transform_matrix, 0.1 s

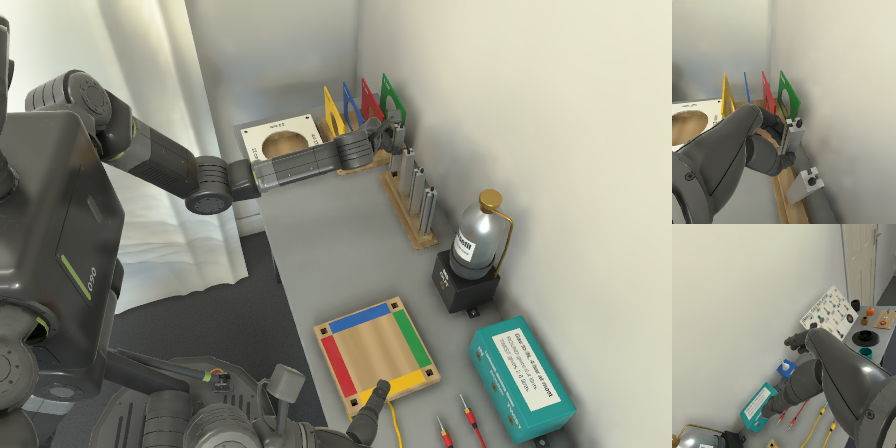R 500 -285 470, 67 57 -48, 66 -75 1, 96, tips 15 -12 123, 21 106 124, 4 106 125, -13 107 122, -28 104 102. L 576 466 133, 64 18 -74, 27 -96 0, 15, tips 15 -30 124, 24 -60 125, 6 -60 125, -10 -40 59, -21 -41 54. Base. Camera 399 -489 1130, 2 59 -80, 100 -4 0
right matrix: 0.356 0.656 0.666 0.500 0.319 -0.755 0.573 -0.285 0.878 0.008 -0.478 0.470; gripper: 0.096; thumb: 0.015 -0.012 0.123; index: 0.021 0.106 0.124; middle: 0.004 0.106 0.125; ring: -0.013 0.107 0.122; little: -0.028 0.104 0.102
left matrix: 0.717 0.267 0.644 0.576 0.199 -0.964 0.178 0.466 0.669 0.001 -0.744 0.133; gripper: 0.015; thumb: 0.015 -0.030 0.124; index: 0.024 -0.060 0.125; middle: 0.006 -0.060 0.125; ring: -0.010 -0.040 0.059; little: -0.021 -0.041 0.054
base: 0.000 0.000 0.000

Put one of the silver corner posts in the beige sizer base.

right matrix: 0.356 0.656 0.666 0.500 0.318 -0.755 0.574 -0.285 0.879 0.008 -0.477 0.470
left matrix: 0.727 0.210 0.653 0.558 0.157 -0.978 0.141 0.450 0.668 0.000 -0.744 0.151; gripper: 0.000; thumb: 0.017 -0.045 0.120; index: 0.023 -0.053 0.123; middle: 0.005 -0.052 0.122; ring: -0.010 -0.041 0.057; little: -0.021 -0.041 0.053
